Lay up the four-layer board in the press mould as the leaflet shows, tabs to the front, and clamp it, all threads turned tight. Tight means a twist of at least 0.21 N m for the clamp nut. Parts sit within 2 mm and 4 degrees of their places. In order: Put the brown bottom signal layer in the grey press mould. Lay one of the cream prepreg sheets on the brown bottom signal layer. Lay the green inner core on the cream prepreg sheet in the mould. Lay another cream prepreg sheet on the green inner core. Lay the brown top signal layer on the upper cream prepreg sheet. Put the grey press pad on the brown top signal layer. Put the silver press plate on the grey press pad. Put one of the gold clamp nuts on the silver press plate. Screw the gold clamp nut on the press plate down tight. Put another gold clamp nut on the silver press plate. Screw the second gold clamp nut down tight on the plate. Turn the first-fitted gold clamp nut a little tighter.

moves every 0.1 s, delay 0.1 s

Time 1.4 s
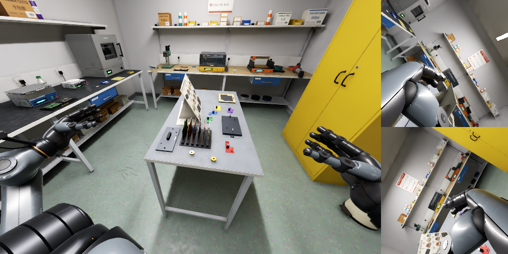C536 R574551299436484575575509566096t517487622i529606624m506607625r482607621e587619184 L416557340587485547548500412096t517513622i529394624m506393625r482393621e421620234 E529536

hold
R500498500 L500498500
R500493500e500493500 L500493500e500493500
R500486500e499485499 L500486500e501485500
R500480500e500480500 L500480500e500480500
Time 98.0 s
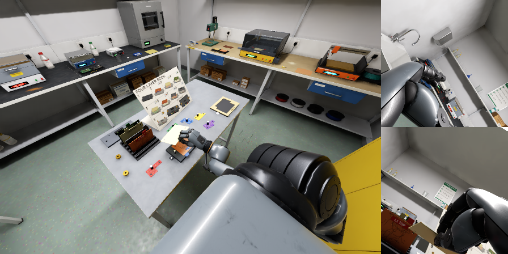C547 R491635348421538549469407521000t516532625i523542614m506544615r487538559e584608255 L364552179480485597598500520096t517513622i529394623m506393625r482393621e467615152 E456547

R525540496511512513500
R516535497507507508500
R507525498503504504500 L500500501
R502512499
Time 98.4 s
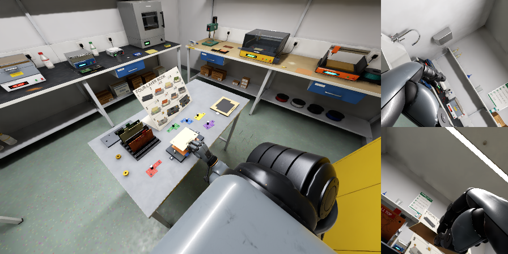C547 R499648347425520563485402513000t516532625i523542614m506544615r487538559e574614253 L364552179480485597598500520096t517513622i529394623m506393625r482393621e467615152 E456547

hold
hold
hold
R500502499500501499500
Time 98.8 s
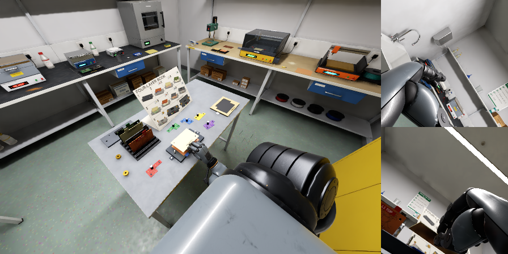C547 R499649347425520563485402513000t516532625i523542614m506544615r487538559e574615253 L364552179480485597598500520096t517513622i529394623m506393625r482393621e467615152 E456547

R501504499500502498500
R501505499500502498500
R500505499
R500505500
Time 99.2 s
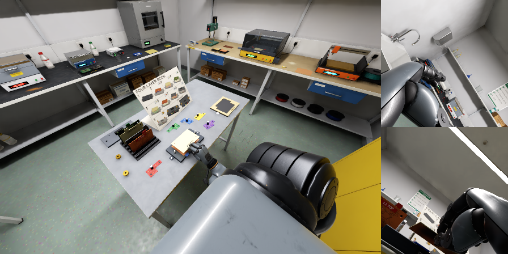C547 R500651347427522565483402514000t516532625i523542614m506544615r487538559e573615252 L364552179480485597598500520096t517513622i529394623m506393625r482393621e467615152 E456547

R500504501499500499500
R500503500499500498500
R500502500498500498500
R499501500498500498500
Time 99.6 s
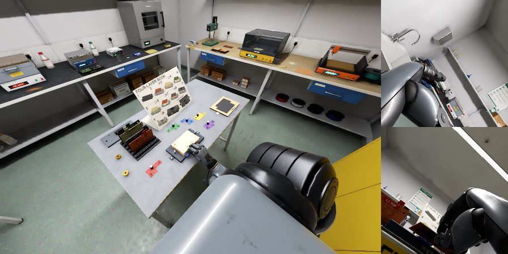C547 R500653347427525564481403516000t516532625i523542614m506544615r487538559e573615252 L364552179480485597598500520096t517513622i529394623m506393625r482393621e467615152 E456547

R499501500498500497500
R500502500498500497500
R500502500498500498500
hold
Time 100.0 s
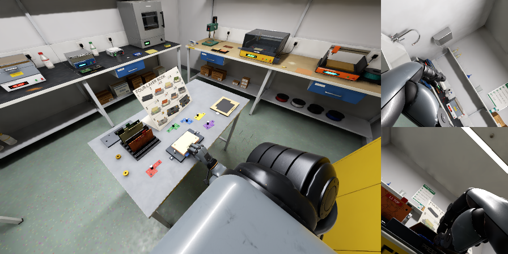C547 R499654347428530563477404519000t516532625i523542614m506544615r487538559e574614251 L364552179480485597598500520096t517513622i529394623m506393625r482393621e467615152 E456547

hold
Rt503517495i500499499m500500498
Rt501506499i500499500m500500499
Rt500499500i500501500m500501500
Rt500498500
R504500497t500497500i500501500m500501501
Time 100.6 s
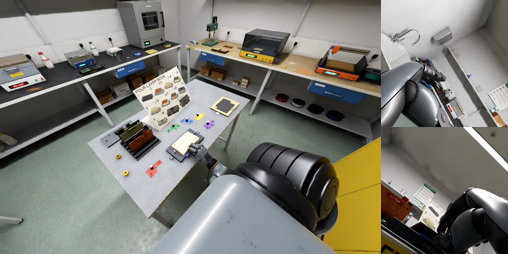C547 R499654347428530563477405519000t516531625i523544615m506545615r487538559e574614251 L364552179480485597598500520096t517513622i529394623m506393625r482393621e467615152 E456547

R508500493t500497500i500502500m500502501
R511499491t500497500i500503501m500503501
R511497491499500499500t500497500
R504486493497500497500i500500501
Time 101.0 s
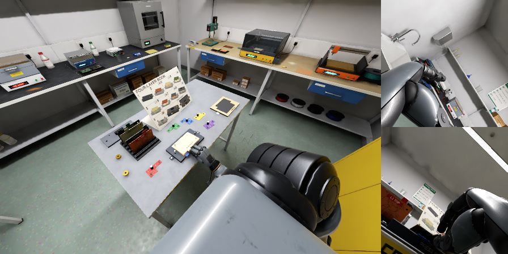C547 R503653343429531563476405519003t516527625i524547616m506548616r487538559e577612248 L364552179480485597598500520096t517513622i529394623m506393625r482393621e467615152 E456547

R494474496495500494500i500498499
R480463504493500491500t500501499i500505504m500506504r500501504
R468456511491500490500t500503499i501509506m500510506
R462454514490500489500i501511506m500511506r500502506
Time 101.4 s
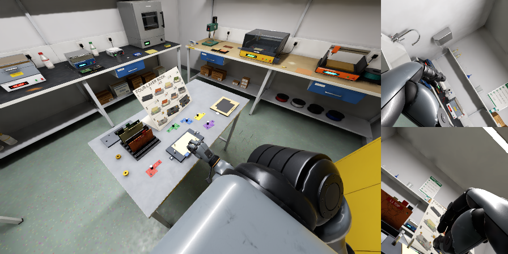C547 R496639345433546559465411529007t517528624i524551619m506553620r487538562e581607243 L364552179480485597598500520096t517513622i529394623m506393625r482393621e467615152 E456547

R459454515490499488500t500503500i501510505m500508505
R457456516489499487500r500501503
R455460517489500487500t500501500i500505502m500502501
R452464518488500486500
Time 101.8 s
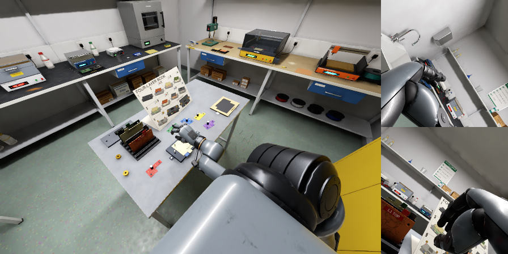C547 R477621351443567548449426543013t517531624i525561624m506561624r487540566e579612256 L364552179480485597598500520096t517513622i529394623m506393625r482393621e467615152 E456547

R448469520487500485500m500501500
R446476521486500484500
R443482522486500483500e442503587
R442490522486500482500e432493577
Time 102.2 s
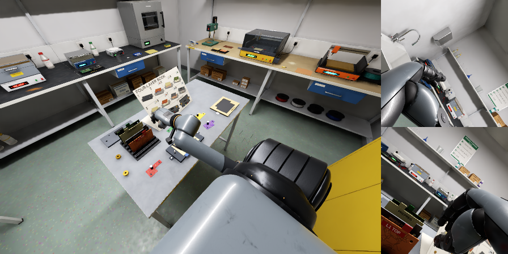C547 R454611359462587531433451556014t517531624i525562624m506562624r487540566e560617292 L364552179480485597598500520096t517513622i529394623m506393625r482393621e467615152 E456547

R441496522485500482500
R442502522485499483500
R442509522486499483500
R442516522486499483500
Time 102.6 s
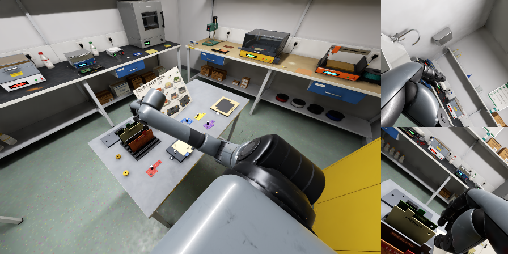C547 R429612368487599510423484562014t517531624i525562624m506562624r487540566e529607316 L364552179480485597598500520096t517513622i529394623m506393625r482393621e467615152 E456547

R445520520487500484500e431457524
R455520517489500487500e443458514
R463518515492500490500
R470518512493500492500
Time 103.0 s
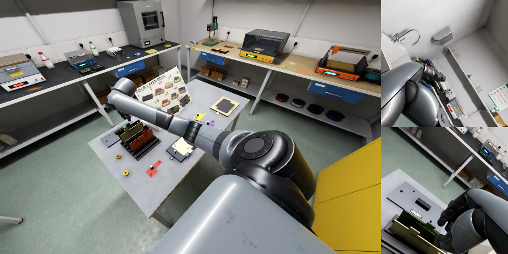C547 R409621375508599492423512562015t517531624i525562624m506562624r487540566e502589323 L364553179480485597598500520096t517513622i529394623m506393625r482393621e468615152 E456547

R478519508495500494500
R485518506497500496500
R493512503
hold
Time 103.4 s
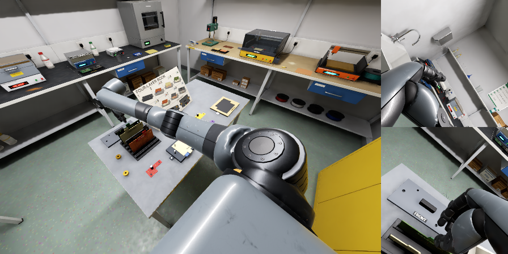C547 R402627377516598485424522561014t517531624i525562624m506562624r487540566e488577320 L364553179480485597598500520096t517513622i529394623m506393625r482393621e468615152 E456547

hold
hold
hold
hold
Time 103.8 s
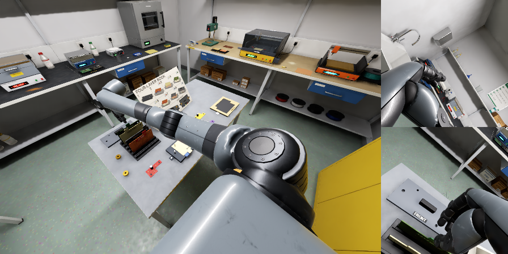C547 R402627377515598486424521561014t517531624i525562624m506562624r487540566e488578320 L364553179480485597598500520096t517513622i529394623m506393625r482393621e467615152 E456547

R499501500
R499501500
hold
hold
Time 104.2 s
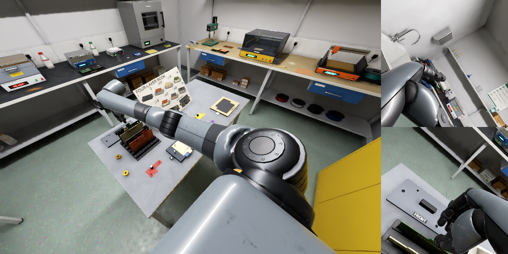C547 R402628377515598486424521561014t517531624i525562624m506562624r487540566e488577319 L364553179480485597598500520096t517513622i529394623m506393625r482393621e467615152 E456547

Rt500489500i499489497m500489496r500498494
Rt500488500i499486495m500487494
Ri499487495m500487493r500498494
Ri499490495m500490494
Ri499493496m500494495
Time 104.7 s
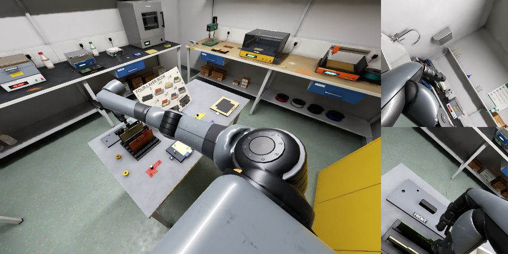C547 R402628377515598486424521561012t517520624i524549620m506549618r487538560e488577319 L364553179480485597598500520096t517513622i529394623m506393625r482393621e467615152 E456547

Ri500494496m500496496
Ri500496497
Ri500498497
Ri500499498
